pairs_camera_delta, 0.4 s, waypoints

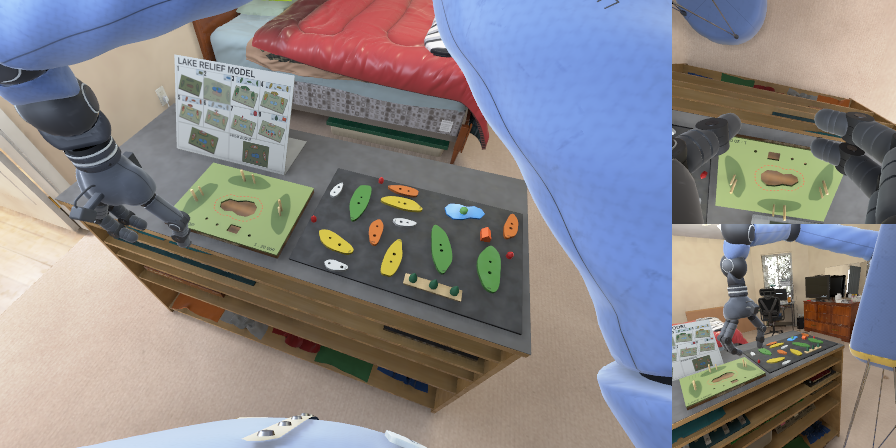R -337 19 591, 0 63 78, -98 -15 12, 70, tips 0 -55 177, 15 38 167, -15 38 167. Base. Camera 718, 0 -62 -78

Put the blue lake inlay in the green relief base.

position x=+3 y=+0 z=-1 rotation rx=+0.0 ry=-0.1 rz=+0.1 grip=-31 thumb thumb_x=+0 thumb_y=+19 thumb_z=-17 index index_x=+0 index_y=-13 index_z=-7 middle middle_x=+0 middle_y=-13 middle_z=-7 | base forward=-1 left=+7 turn_left=-0.1
